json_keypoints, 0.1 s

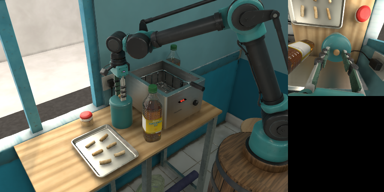R 774 339 170, 0 0 -100, 99 -12 0, 41. Camera -51 856 780, 66 -52 -54, -63 -78 0
{"arm": {"points": [773.4, 339.1, 290.4, 743.2, 343.0, 170.3, 804.2, 335.3, 170.4]}}

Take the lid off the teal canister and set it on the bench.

{"arm": {"points": [774.1, 339.4, 289.0, 763.7, 340.7, 169.0, 785.0, 338.1, 169.0]}}
